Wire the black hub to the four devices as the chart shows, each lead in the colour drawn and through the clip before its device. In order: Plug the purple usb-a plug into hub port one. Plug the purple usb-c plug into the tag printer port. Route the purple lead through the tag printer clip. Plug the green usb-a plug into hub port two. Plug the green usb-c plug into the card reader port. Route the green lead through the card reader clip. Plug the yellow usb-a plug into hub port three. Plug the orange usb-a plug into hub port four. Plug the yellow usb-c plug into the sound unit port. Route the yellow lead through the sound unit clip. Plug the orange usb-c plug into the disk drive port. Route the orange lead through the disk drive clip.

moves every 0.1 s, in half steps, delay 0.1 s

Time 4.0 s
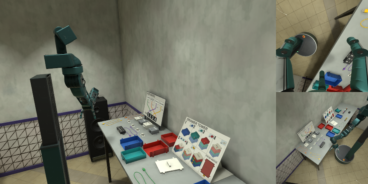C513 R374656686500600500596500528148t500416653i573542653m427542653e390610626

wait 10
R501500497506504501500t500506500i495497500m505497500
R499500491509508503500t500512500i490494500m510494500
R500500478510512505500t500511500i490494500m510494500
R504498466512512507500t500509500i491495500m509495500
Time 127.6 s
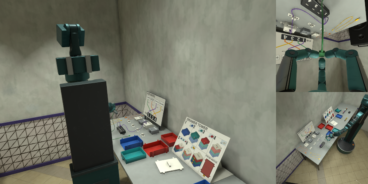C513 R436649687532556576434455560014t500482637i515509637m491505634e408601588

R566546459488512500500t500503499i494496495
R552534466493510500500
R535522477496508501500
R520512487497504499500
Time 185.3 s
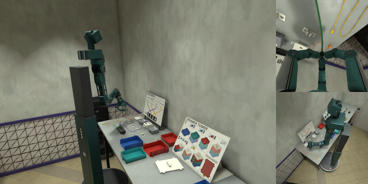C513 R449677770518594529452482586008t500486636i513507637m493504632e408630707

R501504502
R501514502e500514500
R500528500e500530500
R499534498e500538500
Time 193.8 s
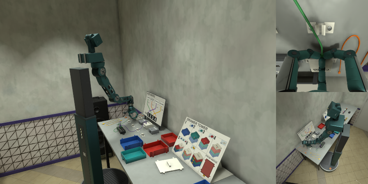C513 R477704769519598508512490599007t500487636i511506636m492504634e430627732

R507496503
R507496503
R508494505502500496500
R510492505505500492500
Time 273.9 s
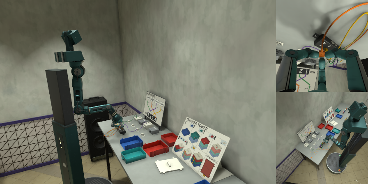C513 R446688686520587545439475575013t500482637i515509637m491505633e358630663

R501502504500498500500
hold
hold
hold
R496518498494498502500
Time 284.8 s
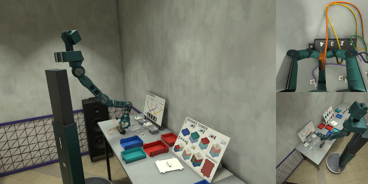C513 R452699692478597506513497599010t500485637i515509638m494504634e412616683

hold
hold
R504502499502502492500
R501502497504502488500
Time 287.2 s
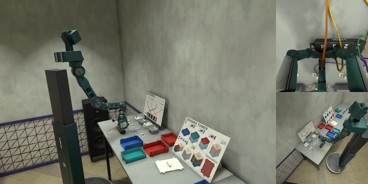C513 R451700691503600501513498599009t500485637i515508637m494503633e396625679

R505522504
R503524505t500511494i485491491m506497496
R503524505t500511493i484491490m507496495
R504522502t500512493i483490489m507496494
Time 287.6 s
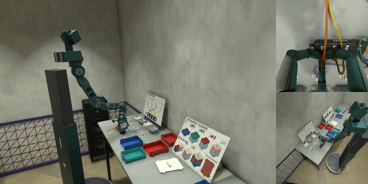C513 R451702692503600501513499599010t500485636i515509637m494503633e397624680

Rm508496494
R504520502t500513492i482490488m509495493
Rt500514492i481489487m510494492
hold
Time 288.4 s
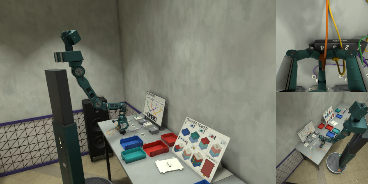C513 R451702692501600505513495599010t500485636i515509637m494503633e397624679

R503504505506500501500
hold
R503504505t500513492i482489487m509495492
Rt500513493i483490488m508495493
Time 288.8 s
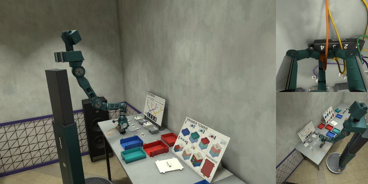C513 R451702692499600509514491599009t500485636i515508637m494503633e397625678

Rt500512493
Ri484491489m507496494
Rt500507495i489494492m502499497
R503502505t500499498i498499496m493504501
R503500505t500493500i504503499m487508503
R502496503t500493501i506503500m486508504
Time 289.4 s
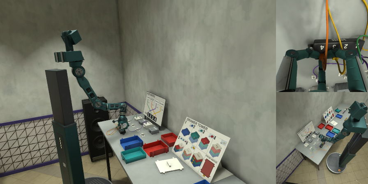C513 R451702692499600509514491599012t500483636i515508636m492505633e397625678

R501486502t500493501i506504500
R499476503502500496500t500497500i505503500m496502501
R503468505502502482500t500499500i504502500
R506462506503502465500t500501500
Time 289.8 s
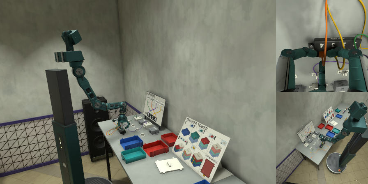C513 R452699692502599510514490599030t500476636i520512636m480511637e395625677

R506460506503502457500
R502462503504502459500i499499500
R503470501504502473500i498499500
R502482499
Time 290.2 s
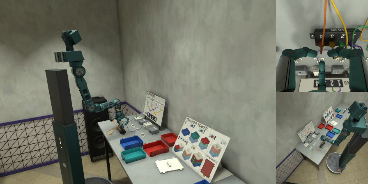C513 R453690693530595513511483598030t500477636i521512636m480511637e381629672

hold
R500500500
hold
hold
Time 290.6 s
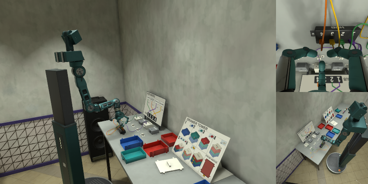C513 R454689693532594513511483598029t500477636i520512636m480511637e379630671

hold
R500500500
hold
hold
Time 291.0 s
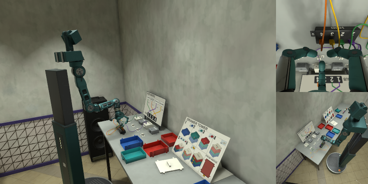C513 R454689693532594513511483598029t500477636i520512636m480511637e379630671

R500480500i499499499m502499499
R499460503t500505498i493496497m507496496
R497444507500498500500t500501499i498499499m502499499
R499436517500496500500t500505497i493496496m507496496
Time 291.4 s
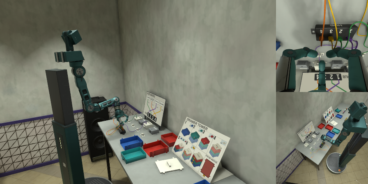C513 R454683693532594513511483598023t500480635i517510635m484509635e379630671

R501434545499488498500t500499501i502501502m498501502
R502440573499480496500t500502500i497499500m502499500
R498460597501476497500t500498502i503502503m496502503
R494482609501476497500
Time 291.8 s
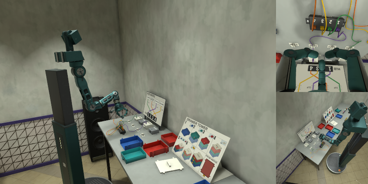C513 R454670705532593516500483599020t500481635i515509635m485509635e382629675

R489494612502476499500
R484498611501478502500
R478500610498480504500
R473502608497480507500
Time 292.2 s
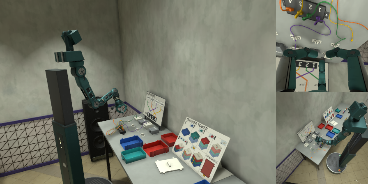C513 R451668729529593521483483597024t500479636i517510636m482510637e387626685

R470502608495480508500
R469502606495482508500
R472500607496482505500
R478498605498480504500
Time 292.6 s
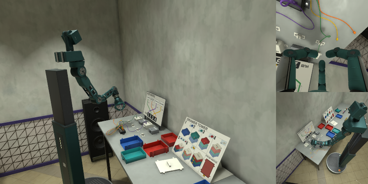C513 R444669753521596521471486595024t500479636i517510636m482510637e391620700

R483498595499480503500
R485498579501484502500
R490500559500488500500
R493500540500492500500
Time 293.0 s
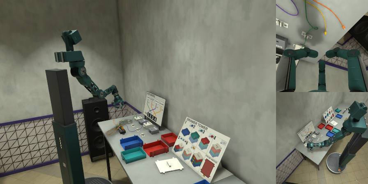C513 R440669772517596522459486590024t500479636i517510636m482510637e393610715

R495498522500494500500
R499498510
R501500504
hold
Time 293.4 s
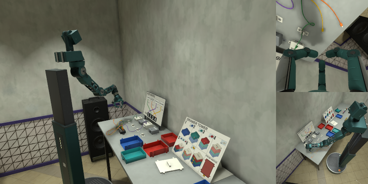C513 R439668776516596522456487589024t500479636i517510636m482510637e394605720

hold
hold
R500504500
R500514500e502514499
R500528500e502530499
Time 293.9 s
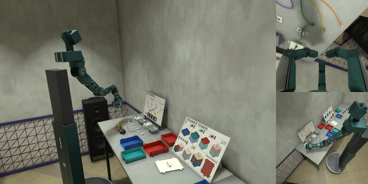C513 R439669777516596523456487589024t500479636i517510636m482510637e394605720

R501542497e502540499
R502550499e501538502
R500548500e501538502
R500540500e501538502
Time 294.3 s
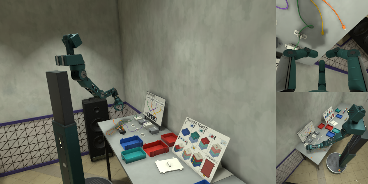C513 R439679776516596522456487589024t500479636i517510636m482510637e394612720

R500534500e500538500
R500534500e500538500
R500536500e500540500
R500540500e500540500
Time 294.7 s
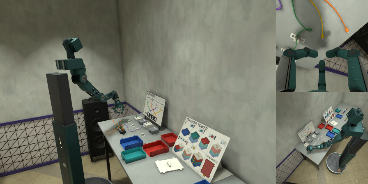C513 R439687776516596523456487589024t500479636i517510636m482510637e394621720

R500540500e500540500
R500540500e500540500
R500532500e500542500
R500520500e500536500
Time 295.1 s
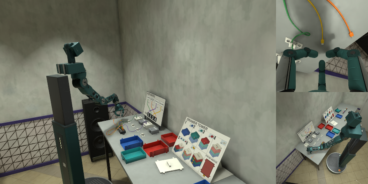C513 R439695777516596523456487589024t500479636i517510636m482510637e394629720

hold
hold
hold
hold
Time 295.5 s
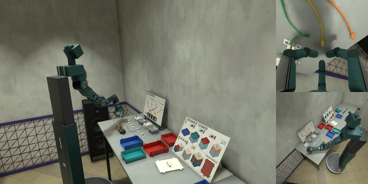C513 R440697777516596522456487589024t500479636i517510636m482510637e394634720

hold
R499516498
R497532499501500502500
R497538499
R500536500
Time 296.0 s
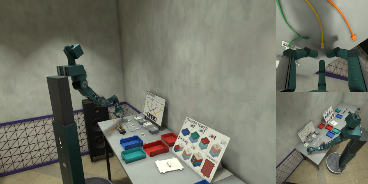C513 R439699776516596523456487589024t500479636i517510636m482510637e394634720

R500532500
R498526501
R498518501
R500512500
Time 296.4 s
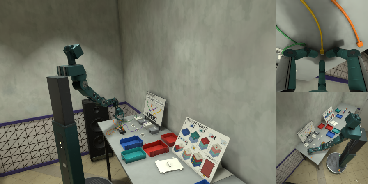C513 R439707776516596523456486589024t500479636i517510636m482510637e395632721

hold
R499504498
hold
hold
Rt500505501i496498501m504497500
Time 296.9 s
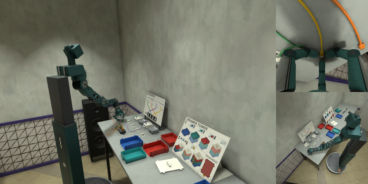C513 R439709777516596523456486589024t500480636i517510636m482510637e395631722

hold
Rm505497500
Ri499499500m502499500
Rt500501499i497498498m503498498
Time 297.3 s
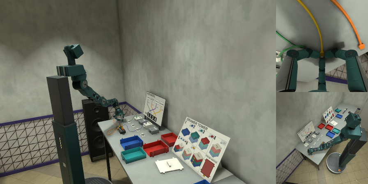C513 R439709776516596523456486589014t500485636i513508636m487508637e395631722

Rt500503497i495497496m505497496
R500498500t500503498i495497497
R500490500
R500482500t500502499i497498498m500500501
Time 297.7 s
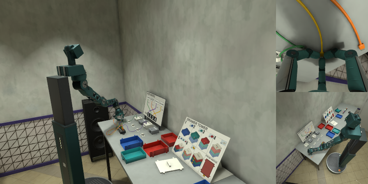C513 R439708776516596523456486589010t500485636i513507636m491505633e395632722

R500478500i498499499m498501502
R500474500
R500466500
R500470500t500501499
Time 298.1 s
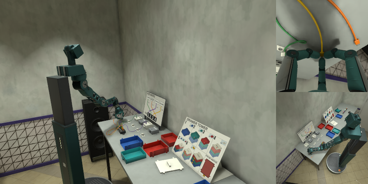C513 R439703776516596523456486589011t500485636i513507636m490506635e394633720

hold
hold
hold
hold
R500496500
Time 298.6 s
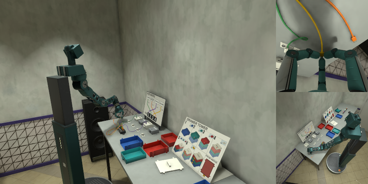C513 R439700776516596523456486589011t500485636i513507636m490506635e394634720

R500484500e503484501
R500470500e501468502
R500458500e503458501
R499450498e502458499
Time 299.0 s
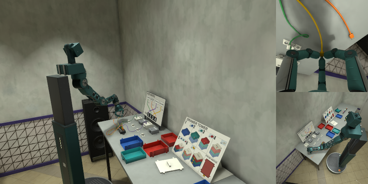C513 R439696777516596523456486589011t500485636i513507636m490506635e394631720

R502446499e502456499
R502454499e503456501
R500456500e501456502
R500456500e500456500
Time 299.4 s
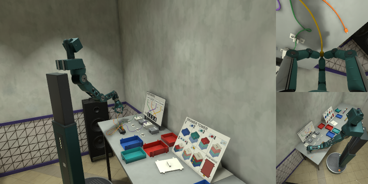C513 R439685776516596523456486589011t500485636i513507636m490506635e394621720

R500458500e500456500
R500458500e500456500
R500458500e500456500
R500466500e501456502
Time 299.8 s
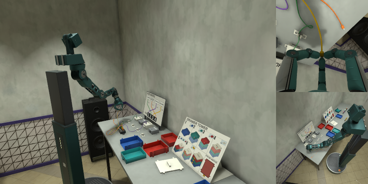C513 R439675776516596523456486589011t500485636i513507636m490506635e394612720

R500480500e501466502
hold
hold
hold
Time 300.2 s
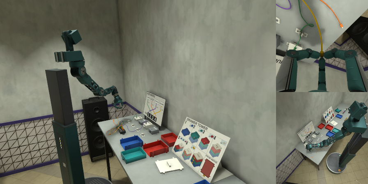C513 R439672776516596523456486589011t500485636i513507636m490506635e394605720

hold
R490498499500496500500
R477496498502494499500t500503499i496497497m501499499
R463494498503492498500
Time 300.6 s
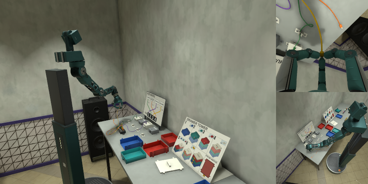C513 R438672776515596523454486588011t500485636i513507636m490506635e393606719

R453490495505492497500
R445486488505490497500
R438484481505488497500
R436486475505488497500t500504498i495496497m502499499
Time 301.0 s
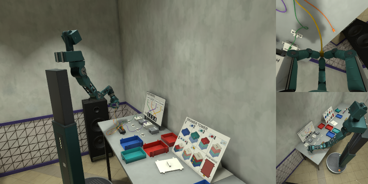C513 R427669775516595528448484584011t500485636i513507636m491505634e386613713

R436488468506488498500i494496497
R435490459508486497500t500505497i494495496m503498498
R432492451507484496500t500506496i493495494m503498498
R431494442507484496500i492495494
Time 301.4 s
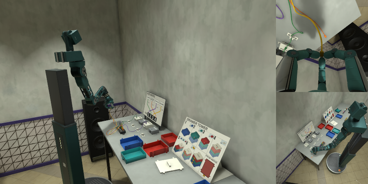C513 R413667767515593534439482577009t500485637i512507637m493504633e378622701

R434494435507484496500i493495494
R443496423505484497500i493495495
R458496413505484497500t500505496i494495495m499500500
R489498399503490498500t500505497i494495496m499501501
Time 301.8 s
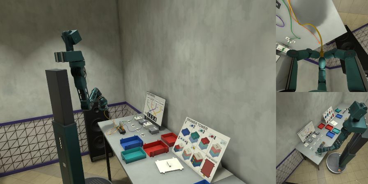C513 R399665752514591540430481569007t500485637i512507636m495503632e370629682

R522500390500496500500i495496496
R551508395498504504500t500504497i496496496m498501501
R566516407494510506500t500503498i496497497m498501502
R568518418496514505500i497497497m497502502
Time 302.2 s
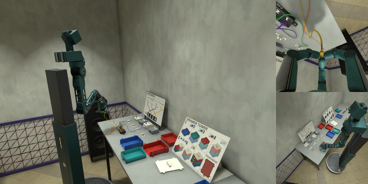C513 R405666729512591540430479568008t500485637i512507636m493504633e366631660

R562518424499512503500i496496497m499501501
R558516429503510501500t500504497i495496496m500500499
R554514429503510498500t500505497i494495496m502499499
R550510430503510498500i494495495m503498498
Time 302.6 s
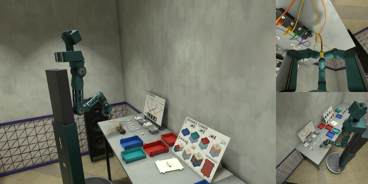C513 R419670713513591540436477573010t500485637i512507636m492505634e359630654

R548508431503510498500t500506496i493495494
R545506430503510498500i493495495
R541504428502510496500t500505497i495495496m499500500
R536500424501510497500i494495496
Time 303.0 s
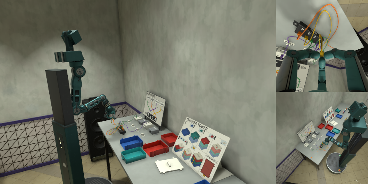C513 R429671698517589542441475577008t500485637i512507636m494503632e352629656

R532498422499508498500t500504497i495496496m498501501
R533496419497508499500i496496496
R533494414496506501500t500503498i497496497m498501502
R533490412496504501500i497497497
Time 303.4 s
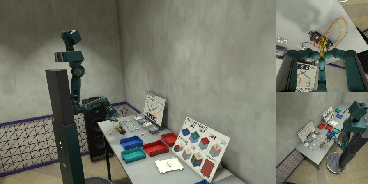C513 R436671680520589540445476580009t500485637i512507636m493504633e351629662

R533486407496504501500i498497498m498501501
R534480402497502502500i498497498
R532476398495498503500i498497498
R525476407494496502500i498497498
